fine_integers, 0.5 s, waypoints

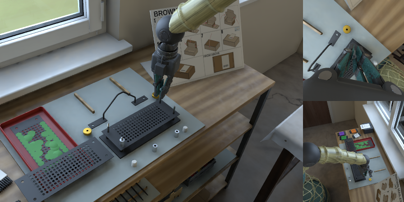R 682 -349 101, 0 0 -100, -99 -14 0, 9. Base. Camera 283 406 798, 37 -65 -66, -82 -57 9
68232,-34916,10054,23724,-20558,-27,867,0,0,0

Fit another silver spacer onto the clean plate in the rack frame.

68315,-35000,9091,23732,-20569,8,727,66,1,1
